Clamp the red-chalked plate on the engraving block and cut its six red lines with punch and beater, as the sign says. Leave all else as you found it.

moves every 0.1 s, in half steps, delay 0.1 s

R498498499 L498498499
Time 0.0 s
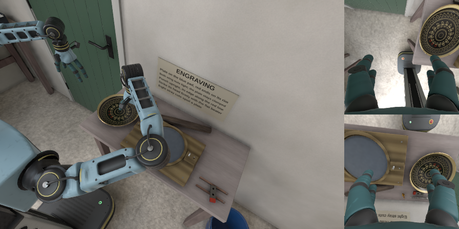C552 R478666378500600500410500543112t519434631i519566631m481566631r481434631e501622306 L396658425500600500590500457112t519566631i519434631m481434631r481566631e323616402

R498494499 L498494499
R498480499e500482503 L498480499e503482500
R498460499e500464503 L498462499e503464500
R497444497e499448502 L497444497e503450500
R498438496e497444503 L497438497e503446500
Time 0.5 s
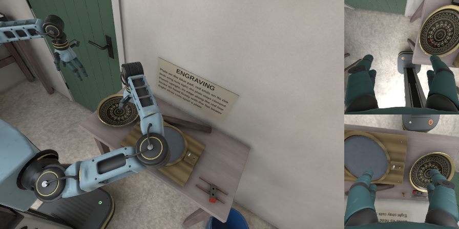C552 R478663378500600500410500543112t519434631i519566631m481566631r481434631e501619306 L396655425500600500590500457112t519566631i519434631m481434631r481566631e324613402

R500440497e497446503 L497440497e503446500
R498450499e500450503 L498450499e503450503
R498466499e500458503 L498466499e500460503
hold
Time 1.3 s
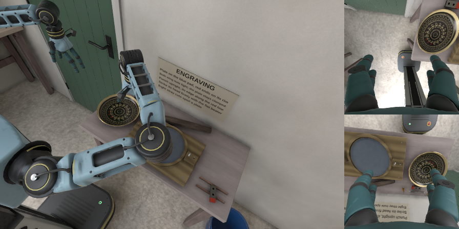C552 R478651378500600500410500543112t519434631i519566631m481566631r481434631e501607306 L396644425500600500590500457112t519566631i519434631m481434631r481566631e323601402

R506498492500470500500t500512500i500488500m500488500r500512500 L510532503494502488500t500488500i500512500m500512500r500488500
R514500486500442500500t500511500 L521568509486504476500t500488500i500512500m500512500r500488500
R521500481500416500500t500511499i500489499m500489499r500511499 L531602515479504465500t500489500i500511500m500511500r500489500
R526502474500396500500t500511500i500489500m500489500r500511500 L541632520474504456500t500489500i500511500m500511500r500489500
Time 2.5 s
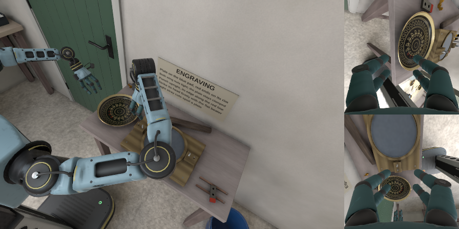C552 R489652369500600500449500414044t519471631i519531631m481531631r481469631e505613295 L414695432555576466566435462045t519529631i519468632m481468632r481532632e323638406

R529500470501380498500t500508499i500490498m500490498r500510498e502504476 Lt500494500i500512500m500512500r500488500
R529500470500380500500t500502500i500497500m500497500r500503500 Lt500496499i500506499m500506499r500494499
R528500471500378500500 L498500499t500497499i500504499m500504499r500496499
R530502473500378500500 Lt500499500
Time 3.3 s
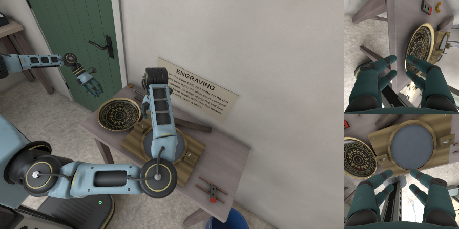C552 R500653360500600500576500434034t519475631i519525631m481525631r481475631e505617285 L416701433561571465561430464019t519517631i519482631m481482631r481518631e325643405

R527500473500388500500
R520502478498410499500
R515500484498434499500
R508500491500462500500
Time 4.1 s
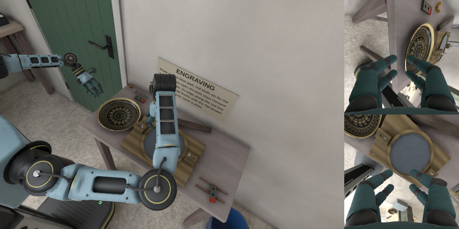C552 R506653354500600500600500509034t519475631i519525631m481525631r481475631e505619280 L416701433561571465561430464018t519517631i519483631m481483631r481517631e325643405

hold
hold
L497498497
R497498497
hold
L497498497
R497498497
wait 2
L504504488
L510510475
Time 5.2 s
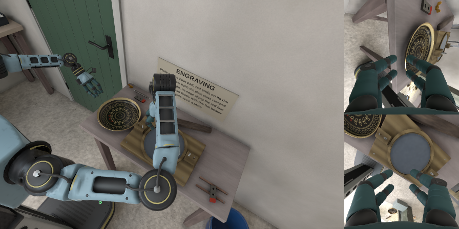C552 R505653354500600500600500509034t519475631i519525631m481525631r481475631e505619280 L416701433561571465562430464018t519517631i519483631m481483631r481517631e325643405

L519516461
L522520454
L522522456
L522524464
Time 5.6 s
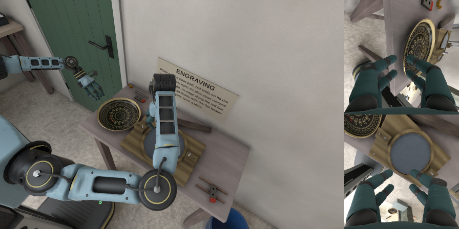C552 R505653354500600500600500509034t519475631i519525631m481525631r481475631e505619280 L419703428561571465562430464018t519517631i519483631m481483631r481517631e325644405

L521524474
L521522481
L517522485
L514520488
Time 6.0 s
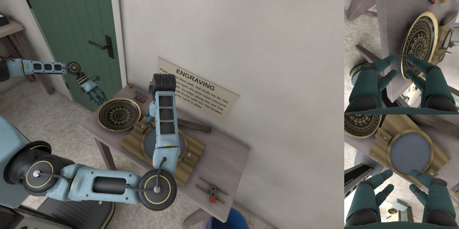C552 R505653354500600500600500509034t519475631i519525631m481525631r481475631e505619280 L423707423561571465561430464018t519517631i519483631m481483631r481517631e327646404

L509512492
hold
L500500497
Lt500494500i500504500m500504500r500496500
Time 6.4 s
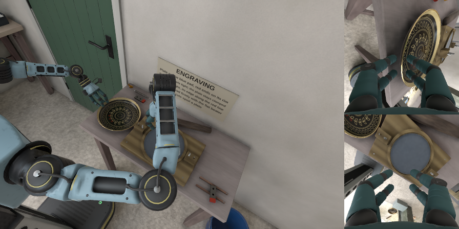C552 R505653354500600500600500509034t519475631i519525631m481525631r481475631e505619280 L425710422561571465562430464018t519517631i519483631m481483631r481517631e329647404

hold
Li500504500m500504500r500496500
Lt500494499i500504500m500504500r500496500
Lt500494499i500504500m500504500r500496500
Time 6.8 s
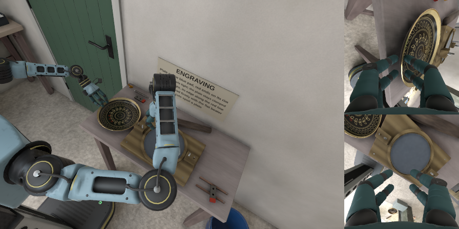C552 R505653354500600500600500509034t519475631i519525631m481525631r481475631e505619280 L425710422561571465562430464010t519512631i519486631m481486631r481514631e329647404

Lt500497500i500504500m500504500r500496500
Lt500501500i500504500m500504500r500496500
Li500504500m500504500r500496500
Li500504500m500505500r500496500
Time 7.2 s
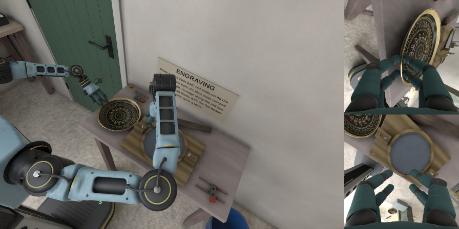C552 R505653354500600500600500509034t519475631i519525631m481525631r481475631e505619280 L425710422561571465561430464003t519511631i519491631m481491631r481509631e329647404

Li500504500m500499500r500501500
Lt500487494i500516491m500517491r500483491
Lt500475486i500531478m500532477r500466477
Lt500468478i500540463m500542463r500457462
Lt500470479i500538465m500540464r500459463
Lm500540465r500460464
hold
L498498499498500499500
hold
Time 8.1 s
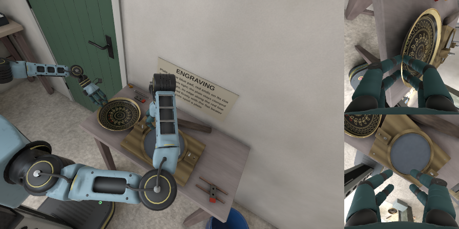C552 R505653354500600500600500509034t519475631i519525631m481525631r481475631e505619280 L425710422560571465562430464000t518508630i519496629m481494630r481507630e329647404

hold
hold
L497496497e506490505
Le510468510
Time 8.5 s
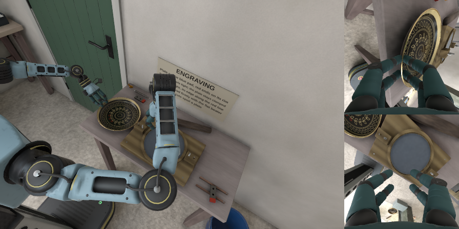C552 R505653354500600500600500509034t519475631i519525631m481525631r481475631e505619280 L425710422561571464562430464000t518508630i519496629m481494630r481507630e329647404

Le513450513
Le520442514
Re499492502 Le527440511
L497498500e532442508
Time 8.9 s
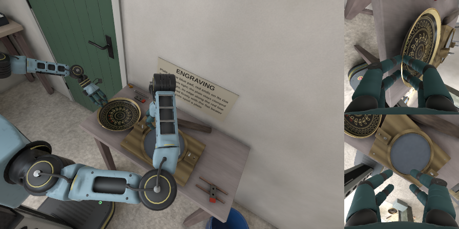C552 R505653354500600500600500509034t519475631i519525631m481525631r481475631e505619280 L425710422561571464561430464000t518508630i519496629m481494630r481507630e331640406

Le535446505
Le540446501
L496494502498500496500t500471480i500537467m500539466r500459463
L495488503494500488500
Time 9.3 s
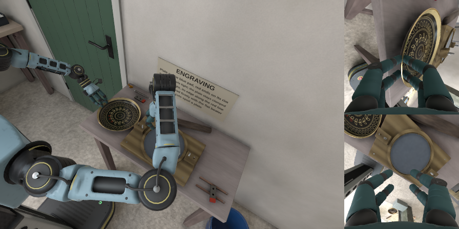C552 R505653354500600500600500509034t519475631i519525631m481525631r481475631e505618280 L425710422561571464561430464000t518508630i519496629m481494630r481507630e336631407

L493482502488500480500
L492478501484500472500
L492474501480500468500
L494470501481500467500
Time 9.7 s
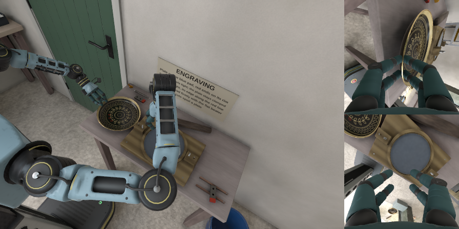C552 R505653354500600500600500509034t519475631i519525631m481525631r481475631e505618280 L425708422568562460553421469000t518509630i519496629m481495629r481507631e334632407

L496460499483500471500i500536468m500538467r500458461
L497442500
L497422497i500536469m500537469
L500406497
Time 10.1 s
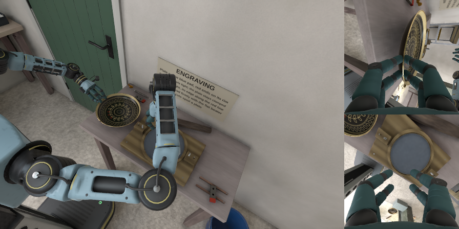C552 R505653354500600500600500509034t519475631i519525631m481525631r481475631e505618280 L425700422575549456542413475000t518509631i519496629m481495629r481508631e330636407

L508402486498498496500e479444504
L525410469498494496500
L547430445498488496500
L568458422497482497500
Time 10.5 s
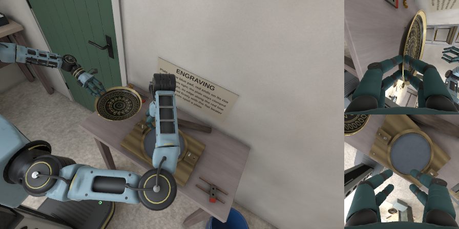C552 R505653354500600500600500509034t519475631i519525631m481525631r481475631e505618280 L428685420577548458542412476000t518509631i519496629m481495629r481508631e326627407

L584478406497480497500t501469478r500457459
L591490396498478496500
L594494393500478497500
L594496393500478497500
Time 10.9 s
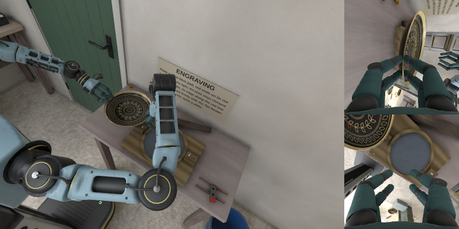C552 R506653354500600500600500509034t519475631i519525631m481525631r481475631e505618280 L442682405581548466545412482000t519509631i519496629m481495629r481508631e329622407

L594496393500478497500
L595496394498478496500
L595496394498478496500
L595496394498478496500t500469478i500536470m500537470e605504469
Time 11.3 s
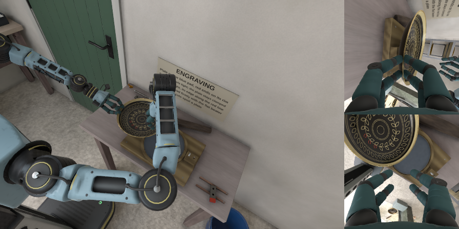C552 R506653354500600500600500509034t519475631i519525631m481525631r481475631e505618280 L459682388584549477547413488000t519509631i519496629m481495629r481508631e342620406

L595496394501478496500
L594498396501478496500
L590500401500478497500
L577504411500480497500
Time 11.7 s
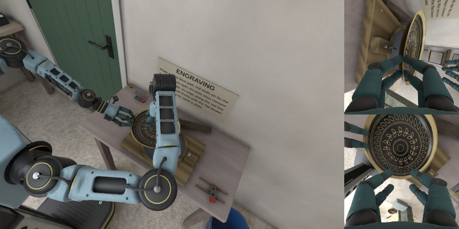C552 R506653354500600500600500509034t519475631i519525631m481525631r481475631e505618280 L476682372587548488548412493000t519509631i519496629m481495629r481508631e361618400

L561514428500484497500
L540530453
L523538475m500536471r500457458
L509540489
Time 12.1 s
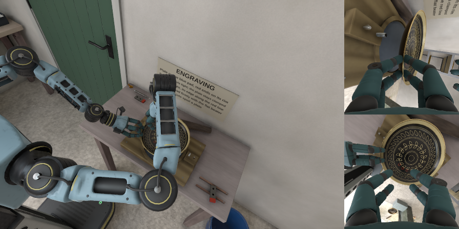C552 R506653354500600500600500509034t519475631i519525631m481525631r481475631e505618280 L486686361587549495549413498000t519509631i519496629m481495629r481508631e375621391

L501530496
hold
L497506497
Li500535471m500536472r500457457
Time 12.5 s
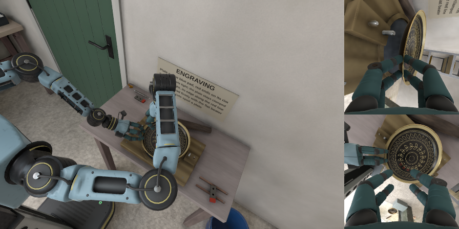C552 R506653354500600500600500509034t519475631i519525631m481525631r481475631e505618280 L487691361587549495549413498000t519509631i519496629m481495629r481508631e377626389

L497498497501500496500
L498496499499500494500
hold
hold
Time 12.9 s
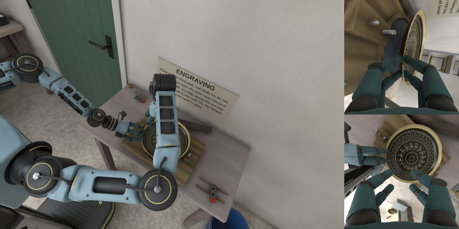C552 R506653354500600500600500509034t519475631i519525631m481525631r481475631e505618280 L487691360588548495548412498000t519509631i519496629m481495629r481508631e377627389

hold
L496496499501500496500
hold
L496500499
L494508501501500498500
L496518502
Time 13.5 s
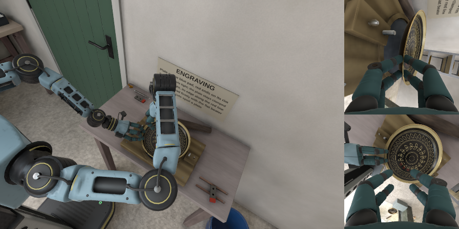C552 R506653354500600500600500509034t519475631i519525631m481525631r481475631e505618280 L487691361588547495547412497000t519509631i519496629m481495629r481508631e376628390

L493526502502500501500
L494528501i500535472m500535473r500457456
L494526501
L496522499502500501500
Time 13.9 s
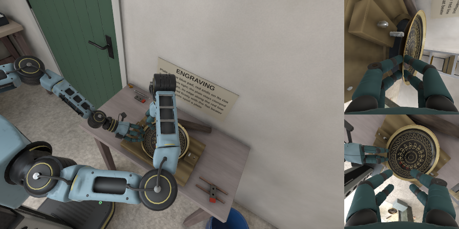C552 R506653354500600500600500509034t519475631i519525631m481525631r481475631e505618280 L487695361587549496549413497000t519509631i519496629m481495629r481508631e377630389

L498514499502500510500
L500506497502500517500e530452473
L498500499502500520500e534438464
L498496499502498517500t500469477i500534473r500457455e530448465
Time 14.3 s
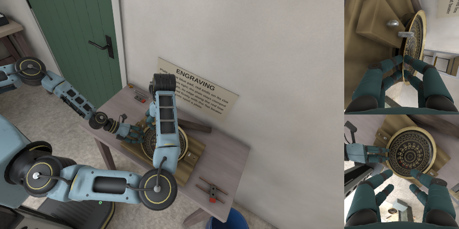C552 R505653354500600500600500509034t519475631i519525631m481525631r481475631e505618280 L487699361584554496554416496000t519509631i519496629m481495629r481508631e380628387

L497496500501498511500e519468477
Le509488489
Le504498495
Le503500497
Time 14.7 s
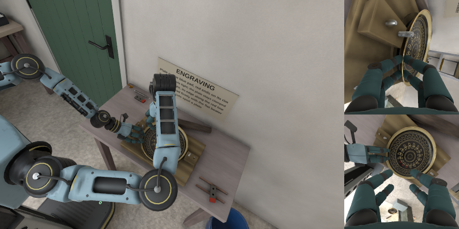C552 R506653354500600500600500509034t519475631i519525631m481525631r481475631e505618280 L487699361579561497561421496000t519508630i519496629m481495629r481507631e383621383

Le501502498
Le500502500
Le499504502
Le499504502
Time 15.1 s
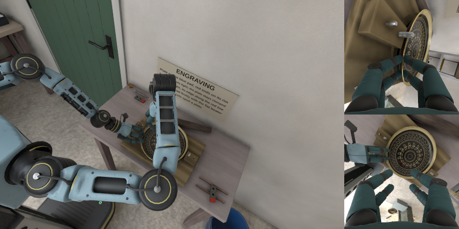C552 R506653354500600500600500509034t519475631i519525631m481525631r481475631e505618280 L486699361579561497561421496000t519508630i519496629m481495629r481507630e383621382

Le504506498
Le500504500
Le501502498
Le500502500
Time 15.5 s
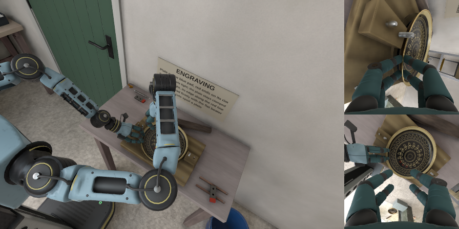C552 R506653354500600500600500509034t519475631i519525631m481525631r481475631e505618280 L486699361579561497561421496000t519508630i519496629m481495629r481507630e383621382

Lm500536473r500457454e500502500
L498498499500500500500e499506502
Le501504498
L496498499t500474483i500529480m500530480r500462465
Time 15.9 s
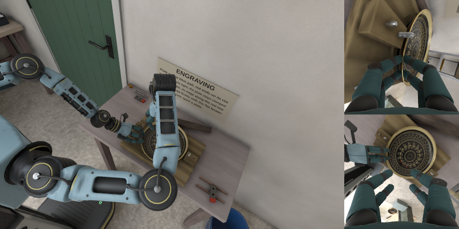C552 R506653354500600500600500509034t519475631i519525631m481525631r481475631e505618280 L487699361579561497561421496000t519508630i519496629m481495629r481507630e383621382

L496498499t500489495i500512494m500513494r500482490
Lt500501500i500499500m500499500r500501500
Lt500503500i500497500m500497500r500503500
Lt500504500i500497500m500496500r500504500
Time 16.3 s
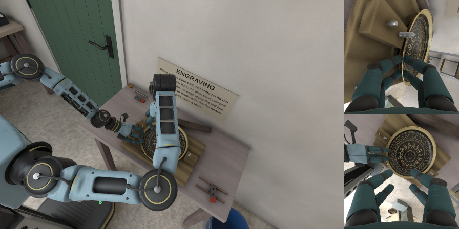C552 R506653354500600500600500509034t519475631i519525631m481525631r481475631e505618280 L486699361579562497562421496000t518509631i519495629m481493630r481508631e383621382

Lr500502499
Lt500501499
Li500500499
Lt500499500
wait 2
